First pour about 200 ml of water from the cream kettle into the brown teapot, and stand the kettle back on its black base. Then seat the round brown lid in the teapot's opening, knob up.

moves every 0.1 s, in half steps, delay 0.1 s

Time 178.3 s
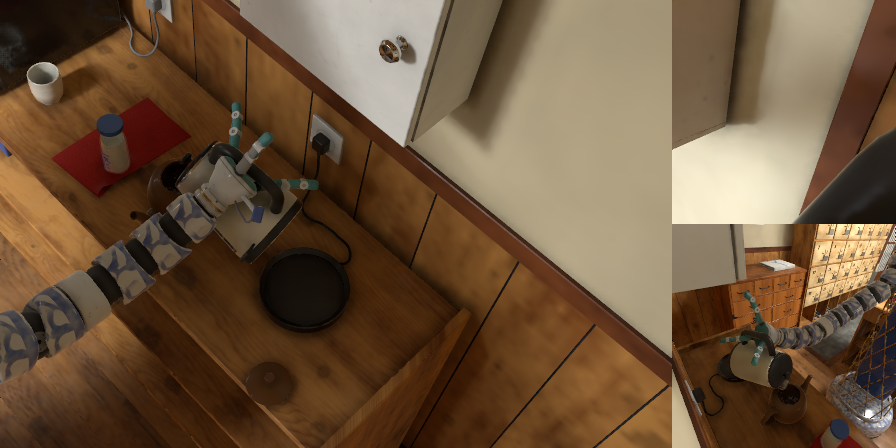C557 R508784473571454554512583554142t500391627i596556629m396561618e410813388

Ri508503486m498501492
Ri507503486m498501492
Ri507503487m497501493
Ri505503488m497501492
Ri504502490m497501493
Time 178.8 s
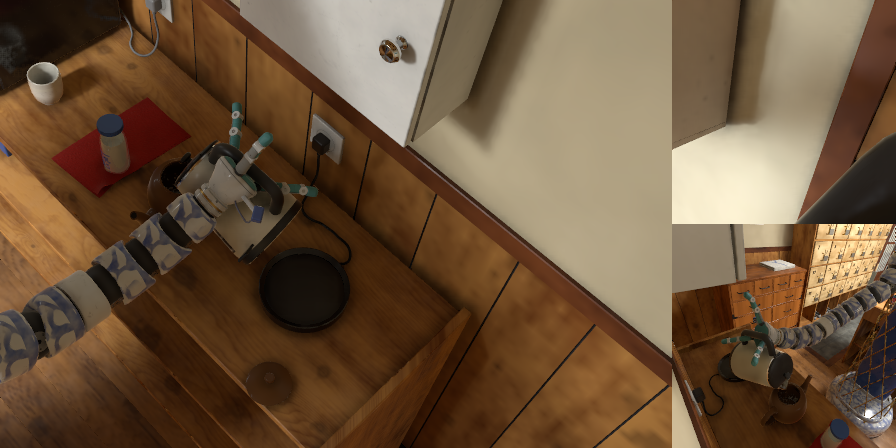C557 R508784473571454554512583554142t500391627i604560619m396561618e410813388

Ri503501491m498501492
Ri503501492m498501492
Ri503501492m498501492
Ri503501492m498501492
Ri503501492m498501492
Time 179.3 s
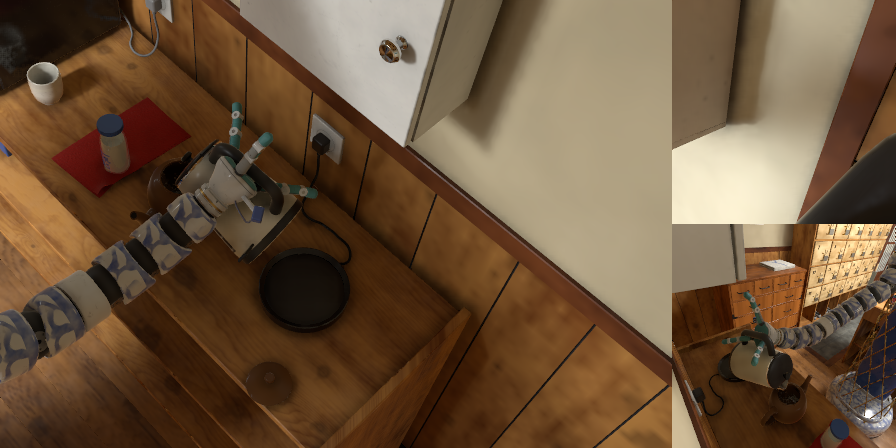C557 R508784473571454554512583554142t500391627i605560618m396561618e410813388

Ri503501492m497501492
Ri503501492m497501492
Ri503501492m497501492
Ri503501492m498501492
Ri503501492m498501492
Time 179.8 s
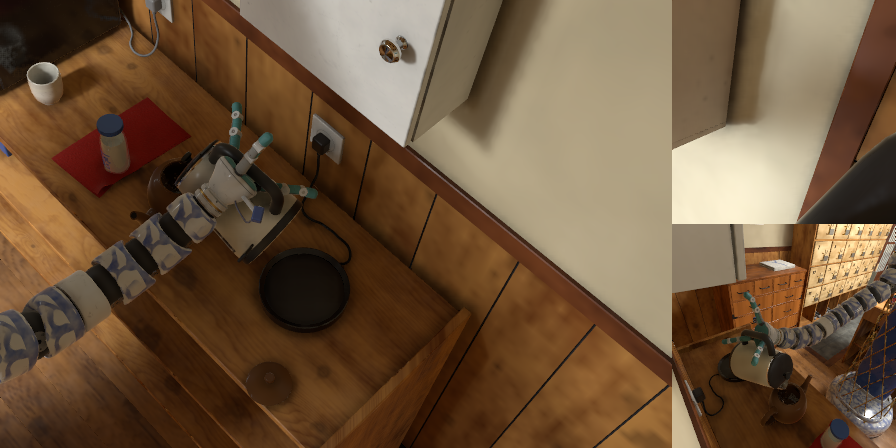C557 R508784473571454554512583554142t500391627i605560618m395560618e410813388

Ri502501492m498501492
Ri502501492m498501492
Ri502501492m498501492
Ri503501492m498501492
Ri503501492m498501492
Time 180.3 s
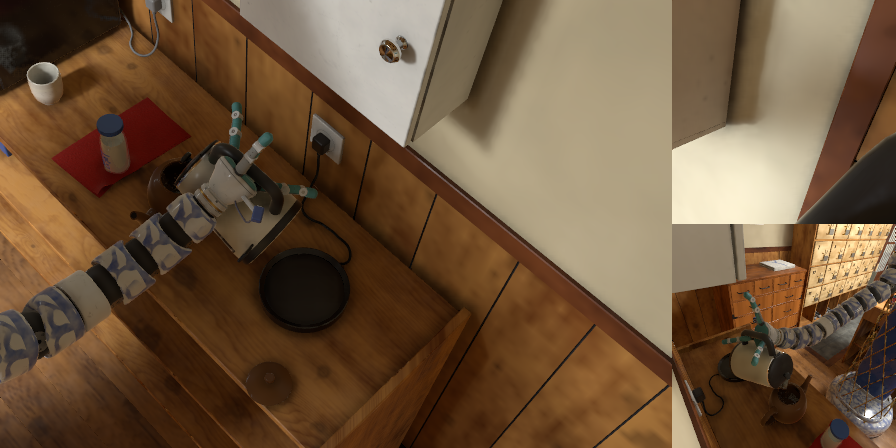C557 R508784473571454554512583554142t500391627i604561618m395560618e410813388

Ri503501492m498501492
Ri503501492m498501492
Ri503501492m498501492
Ri503501492m498501492
Ri503501492m498501492
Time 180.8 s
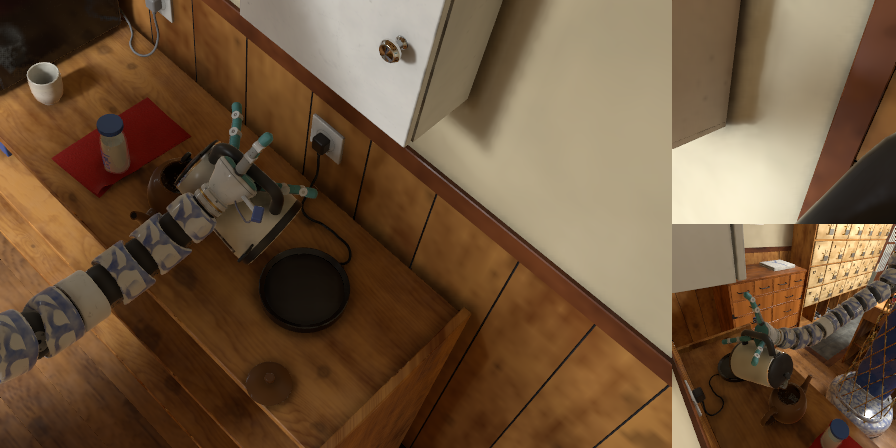C557 R508784473571454554512583554142t500391627i604561618m395560618e410813388

Ri503501492m498501492
Ri503501492m498501492
Ri503501492m498501492
Ri503501492m498501492
Ri503500492m498501492
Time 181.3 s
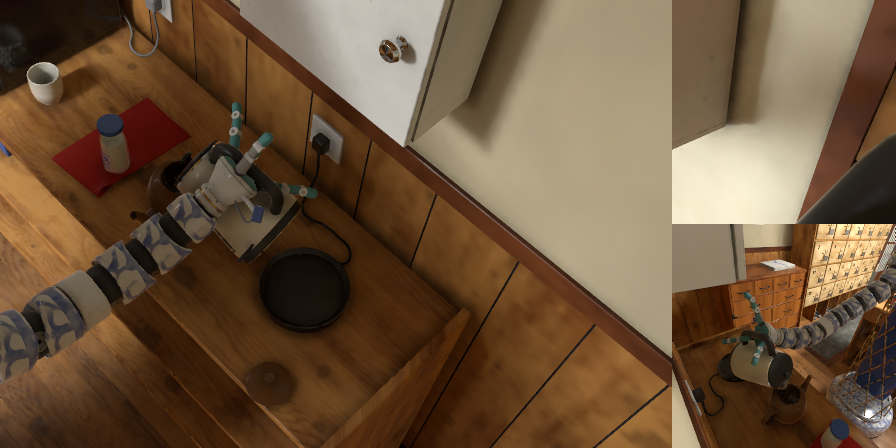C557 R508784473571454554512583554142t500391627i604561618m395560618e410813388

Ri503500492m498501492
Ri503501492m498501492
Ri502501492m498501492
Ri502501492m498501492
Ri502501492m498501492
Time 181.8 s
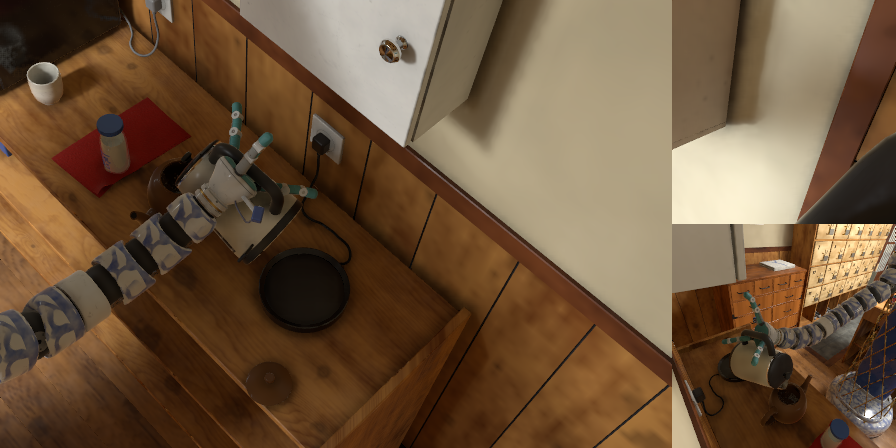C557 R508784473571454554512583554142t500391627i605560618m395560618e410813388

Ri502501492m498501492
Ri502501492m498501492
Ri503501492m498501492
Ri503501492m498501492
Ri503501492m498501492
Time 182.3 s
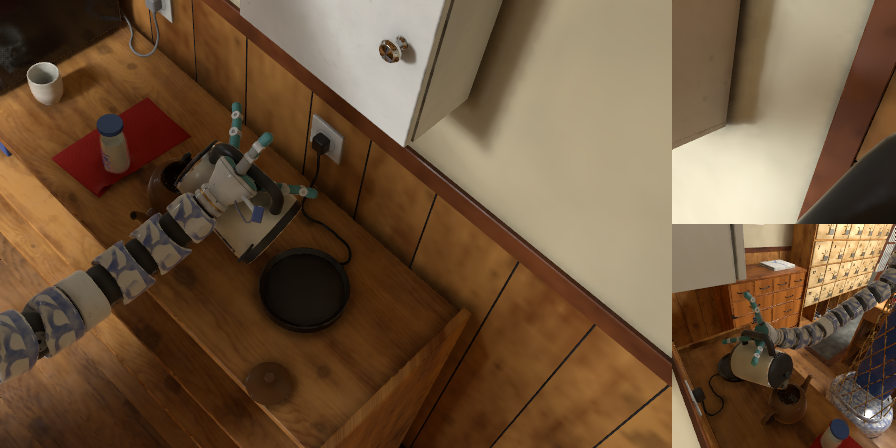C557 R508784473571454554512583554142t500391627i605560618m395560618e410813388

Ri503501492m498501492
Ri503501492m498501492
Ri503501492m498501492
Ri503501492m498502492
Ri503501492m498502492
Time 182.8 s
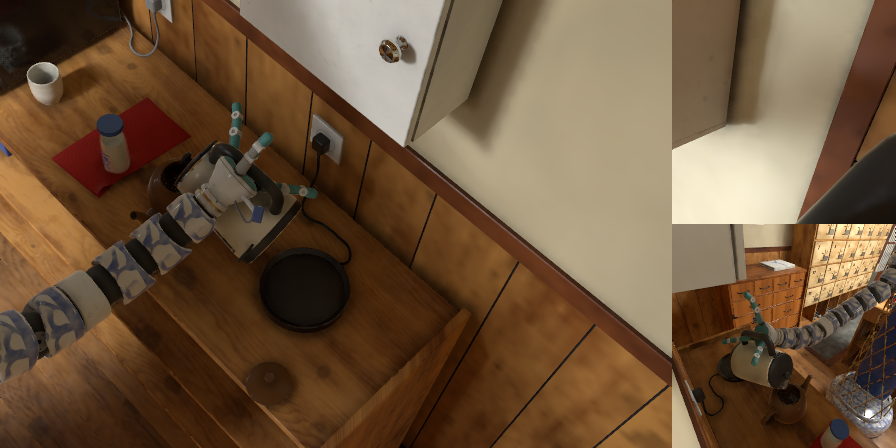C557 R508784473571454554512583554142t500391627i605560618m395560618e410813388

Ri503501492m498501492
Ri503501492m498501492
Ri503501492m498501492
Ri503501493m498501493
Ri503501493m498501493
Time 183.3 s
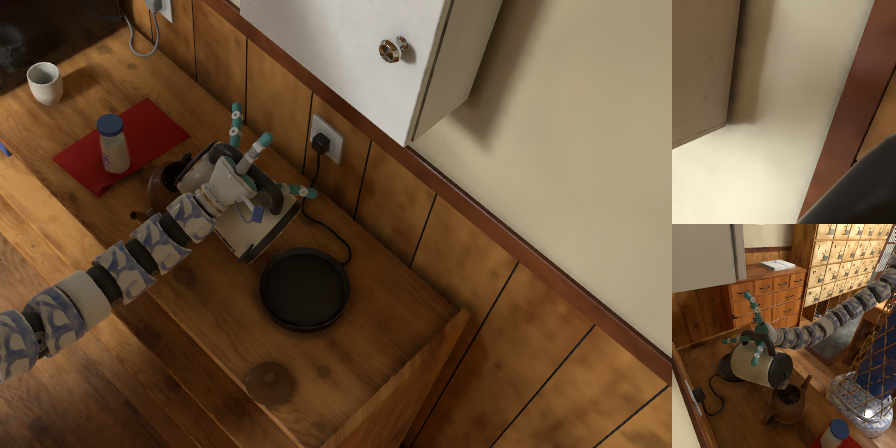C557 R508784473571454554512583554142t500391627i605560618m396561618e410813388

Ri503501493m498500493
Ri503501493m498500493
Ri503500493m498500493
Ri503500493m498501493
Ri503501493m498501493
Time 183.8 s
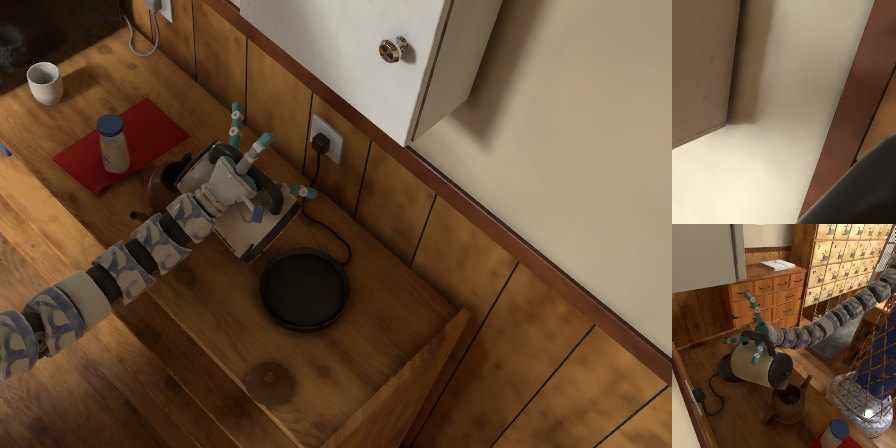C557 R508784473571454554512583554142t500391627i605560618m395560618e410813388

R499490501494500502500i502501493m498501493
R497490503i502501493m498501493
R496488504i502501493m498501493
R496490504494502502500i502501493m498501493
R496488504i502501493m498501493
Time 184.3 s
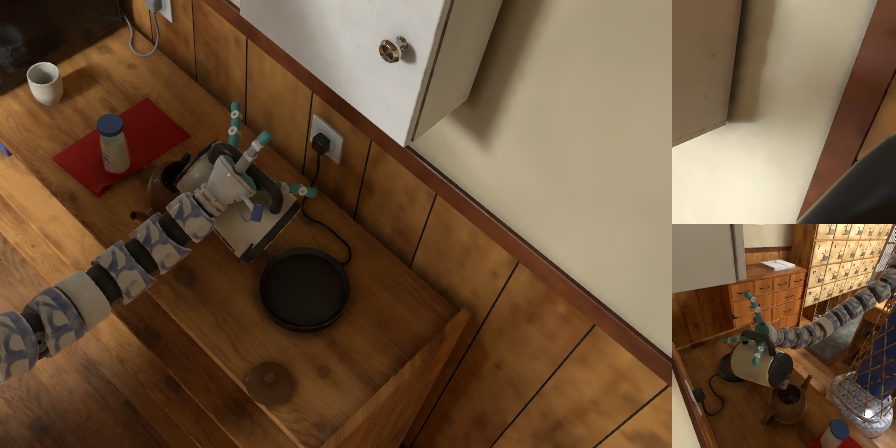C557 R507783473571454554513583553142t500391627i605560618m395560618e410813388

Ri502501493m498501493
R499490501496500501500i502501493m498501493
Ri502501493m498501493
Ri503501493m498501493
Ri503500493m498501493
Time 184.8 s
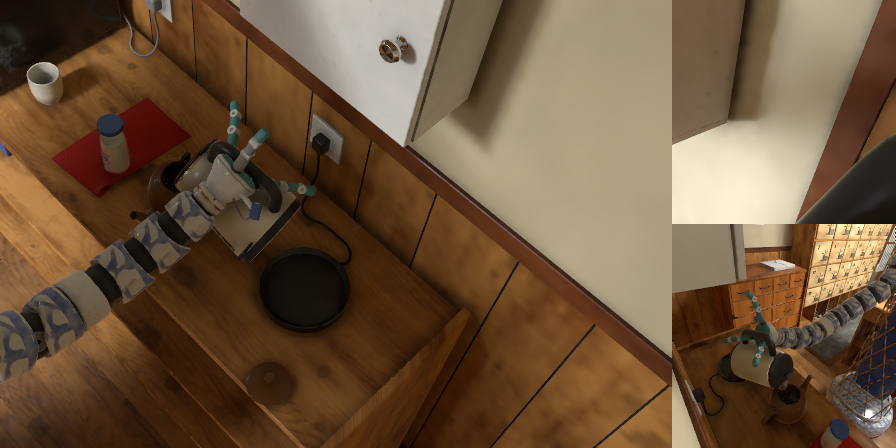C557 R507783473570453554515584553142t500391627i604561618m395560618e410813388

Ri503500493m498501493
Ri503501493m498501493
Ri502501493m498501493
R500492503i502501493m498501493
R497490503496500504500i502501493m498501493
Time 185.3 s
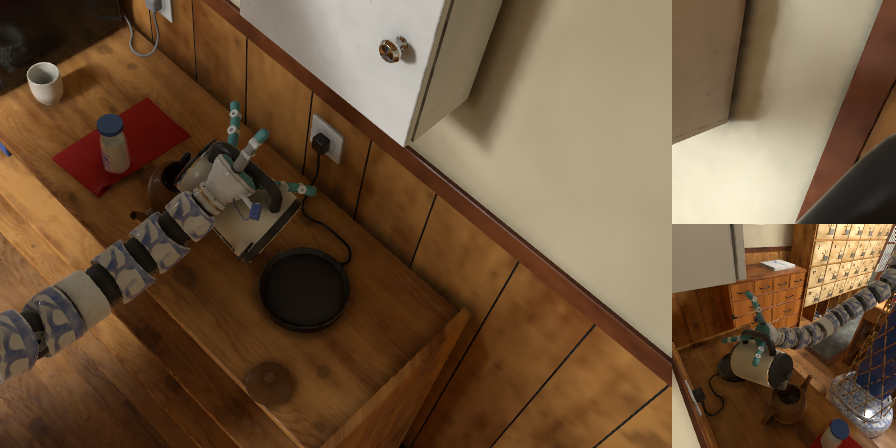C557 R507783474570453554515584553142t500391627i605560618m395560618e410813388

R497490503494500502500i502501493m498501493
R497490503i502501493m498501493
R496488504i503501493m498501493
R496488504494500502500i503500493m498501493
Ri503500493m498501493
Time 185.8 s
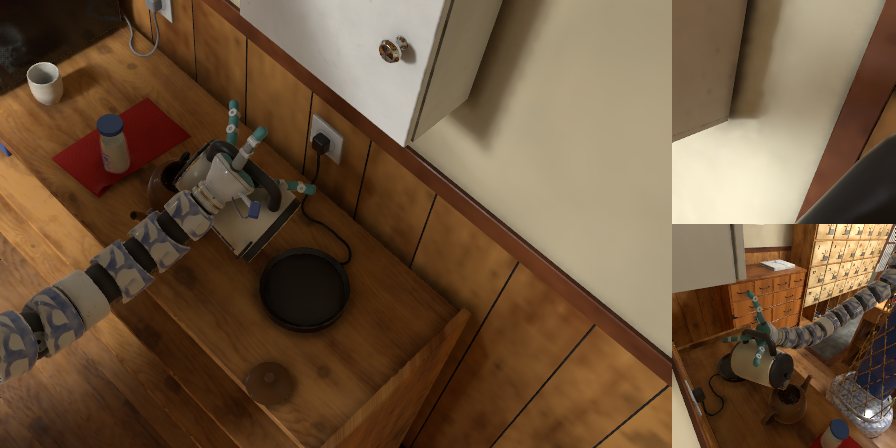C557 R506782474570453555515584552142t500391627i604561618m395560618e410812388

Ri503500493m498501493
Ri502501493m498501493
Ri502501493m498501493
Ri502501493m498501493
Ri502501493m498501493
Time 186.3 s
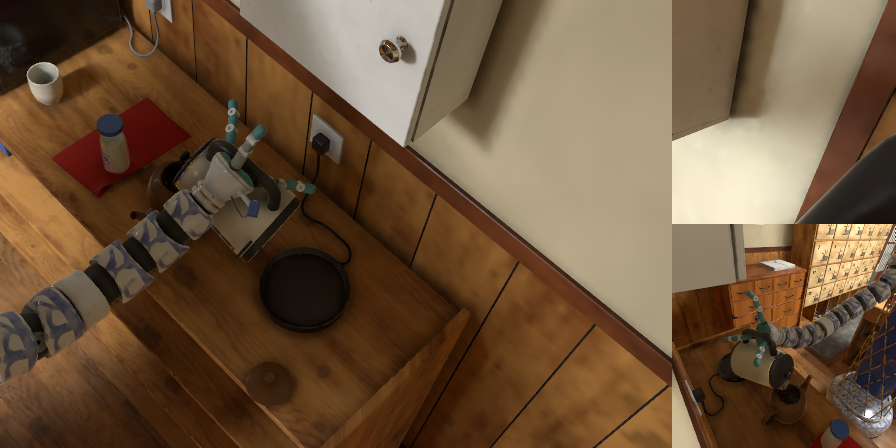C557 R506782474570453555516584552142t500391627i605560618m395560618e410812387

Ri502501493m498501493
Ri502501493m498501493
Ri502501493m498501493
Ri503500493m498501493
Ri503500493m498501493
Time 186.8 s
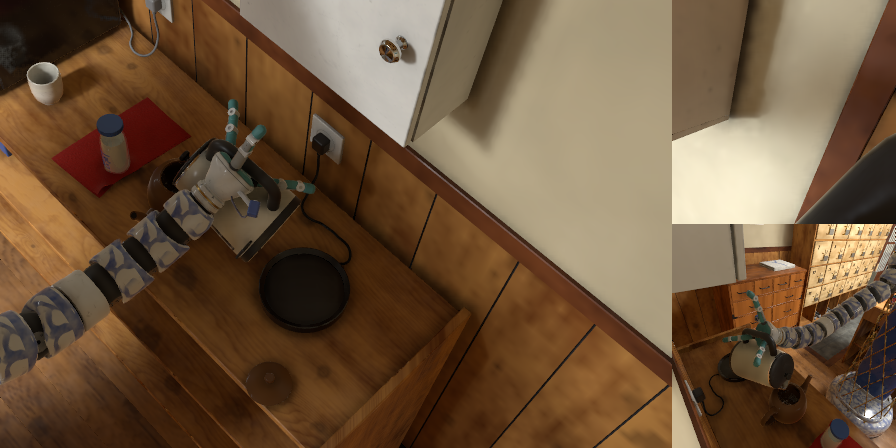C557 R506782474570453555516584552142t500391627i604561618m395560618e410812387

Ri503500493m498501493
Ri502501493m498501493
Ri502501493m498501493
Ri502501493m498501493
Ri502501493m498501493
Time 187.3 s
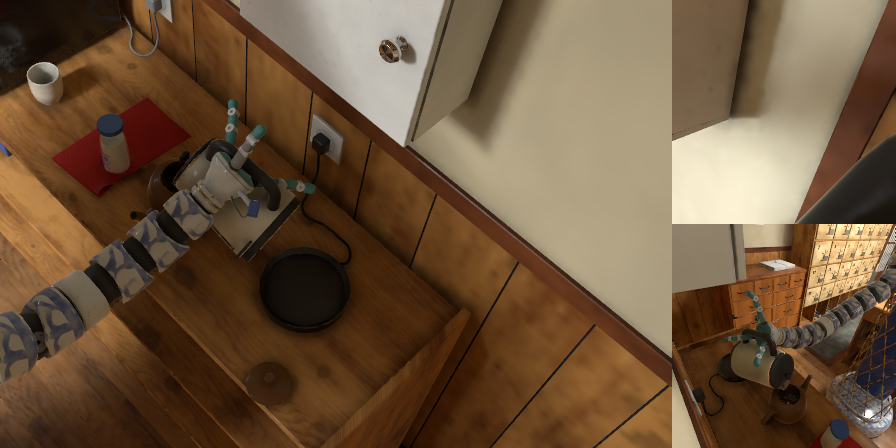C557 R506782474570453555516584552142t500391627i605560618m395560618e410812387

Ri502501493m498501493
Ri502501493m498501493
Ri503500493m498501493
Ri503500493m498501493
Ri503500493m498501493
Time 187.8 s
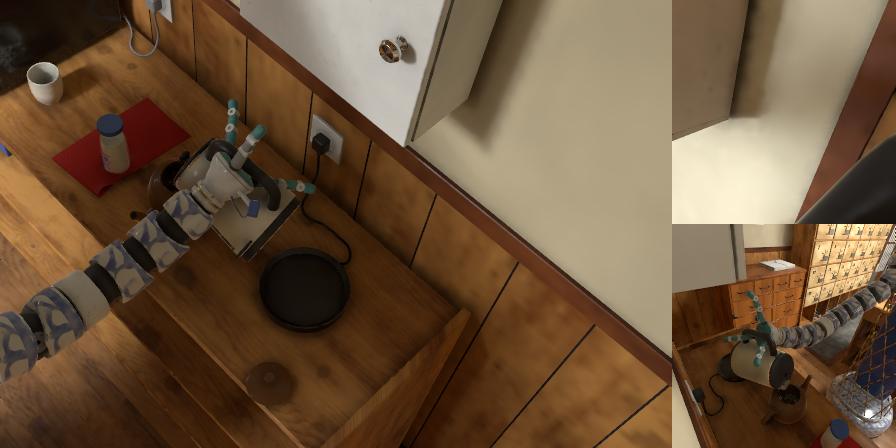C557 R506782474570453555516584552142t500391627i605560618m395560618e410812387

Ri502501493m498501493
Ri502501493m498501493
Ri502501493m498501493
Ri502501493m498501493
Ri502501493m498501493
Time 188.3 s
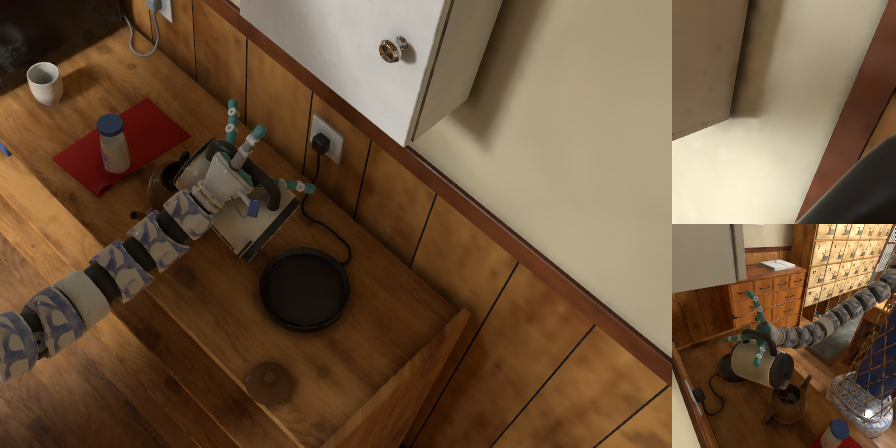C557 R506782474570453555516584552142t500391627i605560618m395560618e410812387

Ri502501493m498501493
Ri502500493m498501493
Ri503500493m498501493
Ri503500493m498501493
Ri502501493m498501493
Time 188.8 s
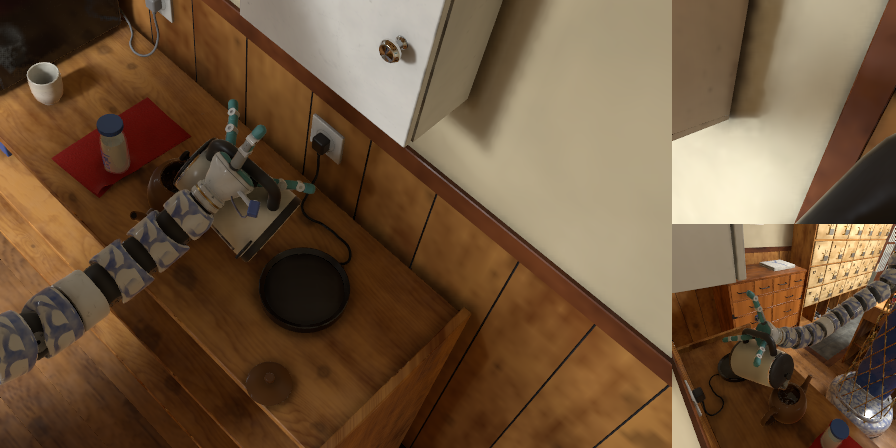C557 R506782474570453555516584552142t500391627i605560618m395560618e410812387

R499492501i502501493m498501493
R497490503496500501500i502501493m498501493
Ri502501493m498501493
R496490504494500500500i502501493m498501493
R496490504i502500493m498501493
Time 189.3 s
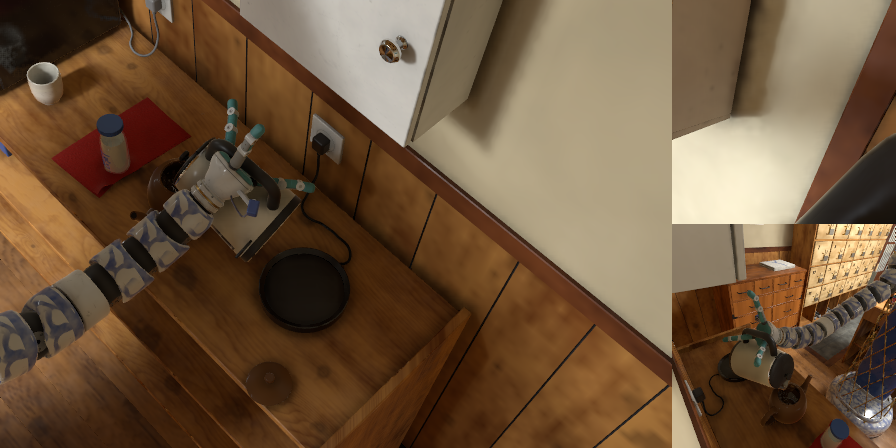C557 R505782474569453555517584552142t500391627i604561618m395560618e410812388

R496490504i503500493m498501493
R496488504494500502500i503500493m498501493
R496488504493500501500i502500493m498501493
R496488504i502501493m498501493
R496488504i502501493m498501493
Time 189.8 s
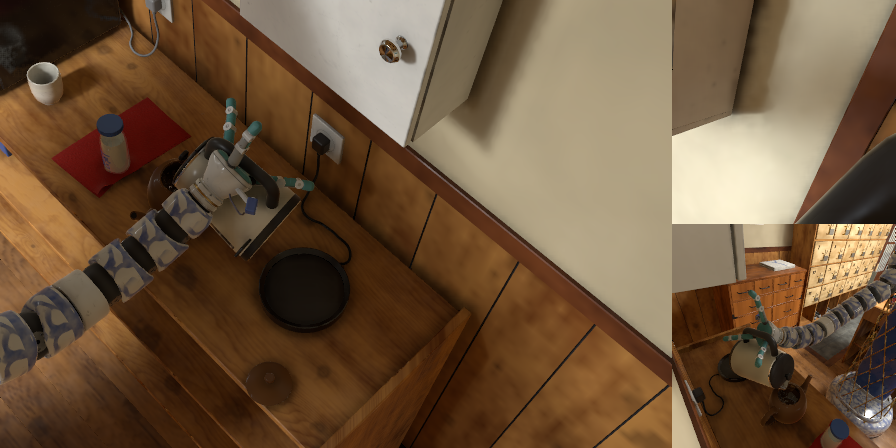C557 R505781475568452556518585550142t500391627i605560618m395560618e410812387

R496488504494500500500i502501493m498501493
R496488504i502501493m498501493
R496488504i502501493m498501493
R496490504494502502500i502501493m498501493
R496490504493502501500i502500493m498501493
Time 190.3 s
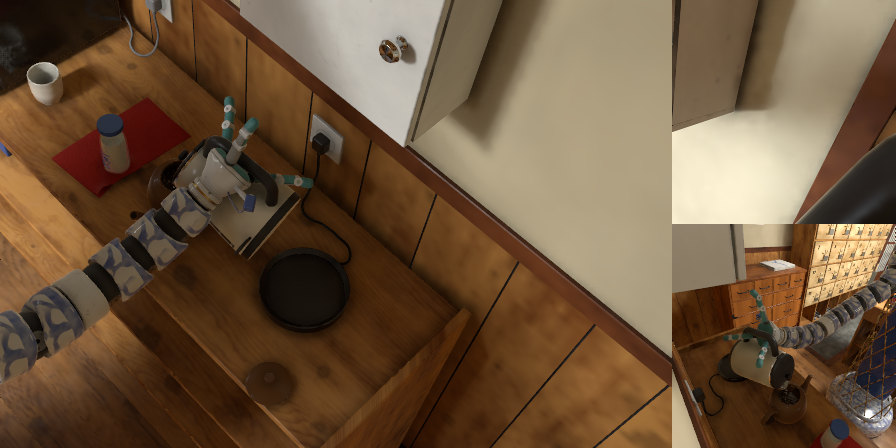C557 R504780476567452556519585550142t500391627i604561618m395560618e410812387

R496488504i503500493m498501493
R494488505494500500500i503500493m498501493
R494488505i502500493m498501493
R494488505494500500500i502501493m498501493
R496488504i502501493m498501493
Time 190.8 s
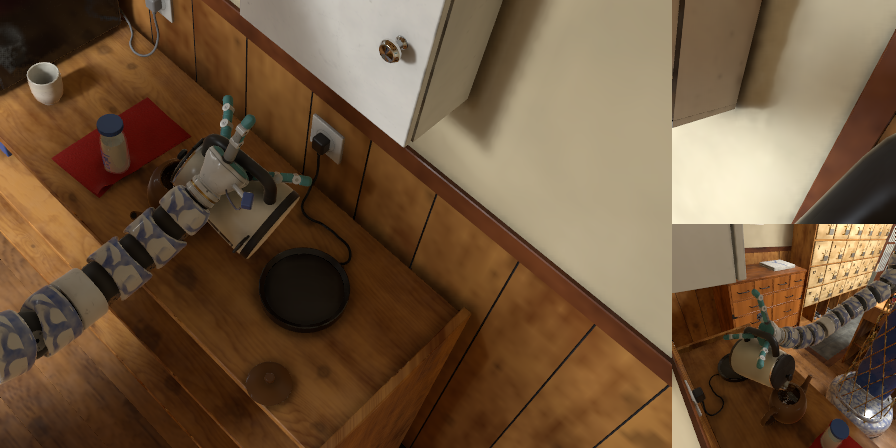C557 R503779476567451556521585549142t500391627i605560618m395560618e410812388

R497488503493500501500i502501493m498501493
R497490503i502500493m498501493
Ri502500493m498501493
R499492501i502500493m498501493
Ri502500493m498501493
